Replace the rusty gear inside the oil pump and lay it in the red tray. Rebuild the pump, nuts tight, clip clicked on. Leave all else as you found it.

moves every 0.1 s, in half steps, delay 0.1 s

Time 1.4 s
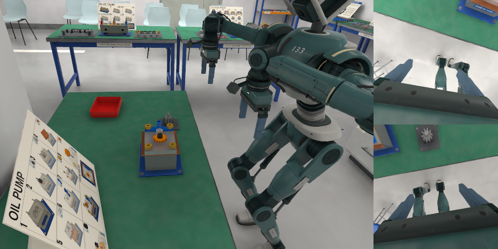C532 R527601516500600500484500599110e540556588 L552603418500600501483499599110e605560365

hold
R500496500 L500494500
R500484500e500484500 L500484500e500484500
R500474500e500472500 L500474500e500472500
R500476500e500474500 L500476500e500474500
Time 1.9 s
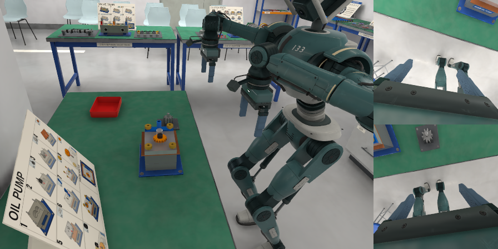C532 R527597516500600500484500599110e540553588 L552600418500600501483499599110e605557365

R500490500 Le500488500
R500498500
hold
hold
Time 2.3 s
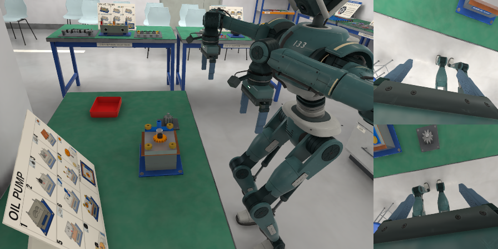C532 R527596516500600500484500599110e540552588 L552599418500600501483499599110e605555365

hold
B503502499
B513508498
B526515495
B539522493
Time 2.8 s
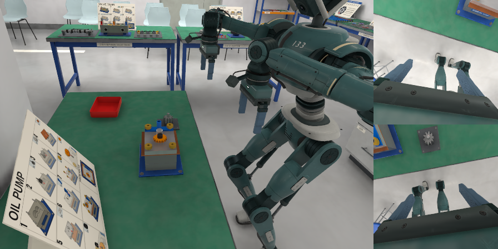C532 R521596511499600500485500599110e536552585 L545598414499600501484499599110e599555361

B547527492
B549528492
B545527492
B538523493
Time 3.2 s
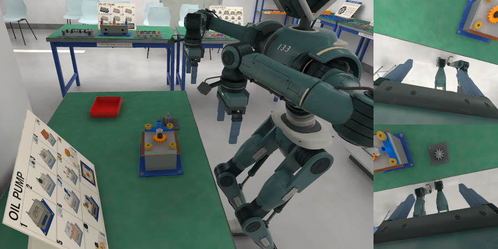C532 R504596500500600500487500599110e520552572 L526599402500600501486499599110e578555347

B528516494
B514508497
hold
hold
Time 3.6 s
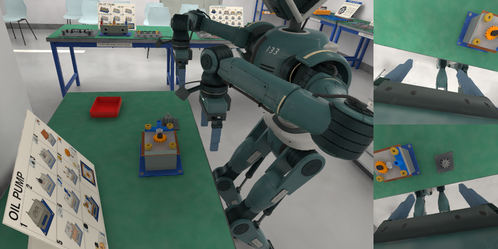C532 R497596495500600500488500599110e514552567 L518599397500600501487499599110e569555342

hold
hold
hold
hold
